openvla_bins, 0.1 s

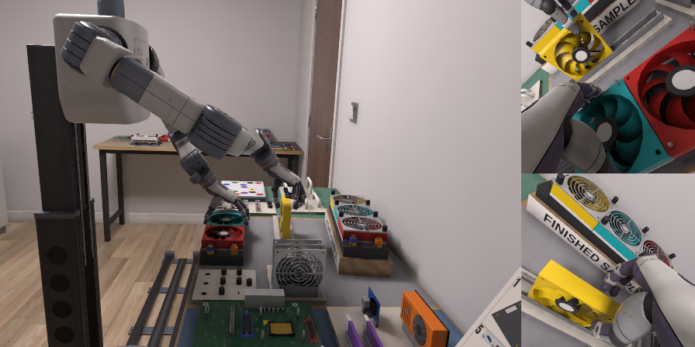R 83 98 1227, -3 98 22, 100 3 0, 41, tips 15 19 124, 23 74 126, 6 75 125, -10 40 66, -22 39 59. L -112 160 1277, -2 97 23, -100 -1 -1, 96, tips 16 19 119, 21 -113 120, 4 -111 123, -12 -111 120, -28 -106 101. Base. Camera 1299, 3 -97 -22

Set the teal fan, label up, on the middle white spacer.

128 128 128 128 128 128 90 128 132 128 128 124 129 128 125 128 128 128 128 128 128 128 128 128 128 128 128 128 255 128 130 127 128 126 127 127 127 128 128 128 128 128 128 128 128 128 128
